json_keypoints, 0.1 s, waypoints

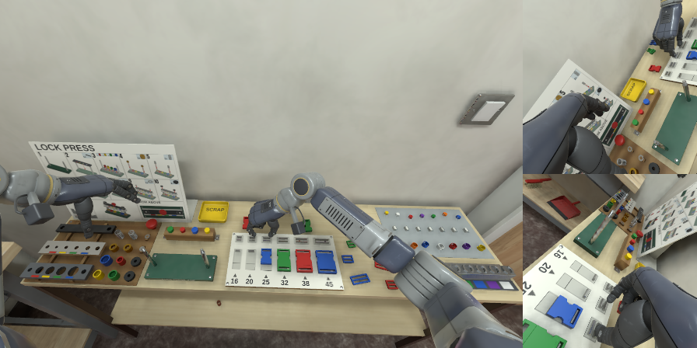R 481 19 865, -1 0 -100, -1 100 0, 22, tips 15 21 125, 15 72 125, 7 44 74, -10 40 66, -22 39 59. L 408 367 1044, 0 0 -100, -87 50 0, 96, tips 15 12 123, 21 -106 124, 4 -106 125, -13 -107 122, -28 -104 102. Base. Camera 115 5 1482, 71 3 -70, 5 -100 0
{"right": {"points": [482.0, 20.0, 985.4, 481.3, -1.5, 865.5, 481.0, 40.3, 865.3], "thumb": [14.7, 21.3, 124.6], "index": [15.0, 72.2, 125.4], "middle": [6.6, 44.1, 74.0], "ring": [-9.6, 40.0, 65.8], "little": [-21.6, 39.3, 59.2]}, "left": {"points": [408.4, 367.2, 1164.3, 358.1, 395.7, 1044.2, 458.6, 337.9, 1044.4], "thumb": [15.1, 12.0, 123.1], "index": [21.1, -105.7, 124.2], "middle": [4.0, -106.2, 125.3], "ring": [-12.5, -106.9, 121.5], "little": [-28.1, -104.4, 102.2]}, "base": [0.0, 0.0, 0.000]}

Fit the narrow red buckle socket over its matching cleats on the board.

{"right": {"points": [553.0, 65.7, 972.8, 553.2, 44.8, 852.8, 553.0, 86.4, 852.8], "thumb": [14.8, 21.6, 124.7], "index": [15.3, 72.6, 125.4], "middle": [6.6, 44.0, 74.0], "ring": [-9.7, 40.2, 65.9], "little": [-21.4, 39.3, 59.2]}, "left": {"points": [407.9, 366.7, 1164.5, 357.6, 395.2, 1044.4, 458.2, 337.4, 1044.6]}, "base": [0.1, 0.0, 0.000]}
